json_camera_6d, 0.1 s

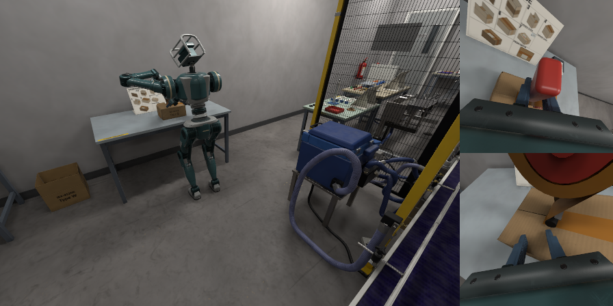R -641 -496 2013, -72 35 60, 42 -47 78, 38. L -717 -690 1941, -16 16 97, 76 -60 22, 22. Base. Camera 1503, 0 -86 -51
{"right": {"position": [-0.641, -0.496, 2.013], "rotation": [-0.552, -0.811, -0.193, 0.420, -0.471, 0.776], "gripper": 0.038}, "left": {"position": [-0.717, -0.690, 1.941], "rotation": [-0.625, -0.780, 0.025, 0.764, -0.605, 0.224], "gripper": 0.022}, "base": [0.000, 0.000, 0.000]}

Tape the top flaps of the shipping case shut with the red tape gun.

{"right": {"position": [-0.641, -0.490, 2.018], "rotation": [-0.567, -0.803, -0.184, 0.421, -0.475, 0.773], "gripper": 0.038}, "left": {"position": [-0.738, -0.677, 1.934], "rotation": [-0.636, -0.772, 0.022, 0.757, -0.618, 0.211], "gripper": 0.000}, "base": [0.000, 0.000, 0.000]}
